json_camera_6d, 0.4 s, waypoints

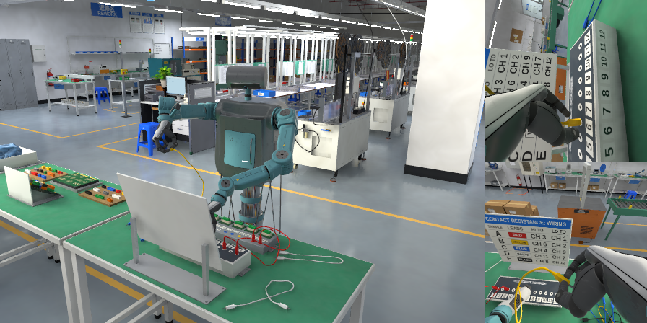R -301 -41 1623, 53 85 -1, -74 46 -49, 0, tips 18 35 106, 19 56 108, 7 44 63. L -146 302 1573, 14 94 -30, 94 -4 34, 15, tips 15 -26 125, 15 -69 125, 6 -44 71. Base. Camera 832, 1 -96 -28
{"right": {"position": [-0.301, -0.041, 1.623], "rotation": [0.409, -0.265, -0.874, -0.742, 0.461, -0.487], "gripper": 0.000, "thumb": [0.018, 0.035, 0.106], "index": [0.019, 0.056, 0.108], "middle": [0.007, 0.044, 0.063]}, "left": {"position": [-0.146, 0.302, 1.573], "rotation": [-0.307, 0.326, 0.894, 0.941, -0.037, 0.337], "gripper": 0.015, "thumb": [0.015, -0.026, 0.125], "index": [0.015, -0.069, 0.125], "middle": [0.006, -0.044, 0.071]}, "base": [0.000, 0.000, 0.000]}

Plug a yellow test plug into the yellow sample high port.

{"right": {"position": [-0.300, -0.041, 1.623], "rotation": [0.408, -0.265, -0.874, -0.744, 0.459, -0.487], "gripper": 0.000, "thumb": [0.018, 0.050, 0.098], "index": [0.023, 0.038, 0.093], "middle": [0.007, 0.045, 0.063]}, "left": {"position": [-0.148, 0.253, 1.583], "rotation": [-0.300, 0.325, 0.897, 0.944, -0.032, 0.328], "gripper": 0.015, "thumb": [0.014, -0.027, 0.124], "index": [0.015, -0.068, 0.125], "middle": [0.006, -0.044, 0.073]}, "base": [0.000, 0.000, 0.000]}
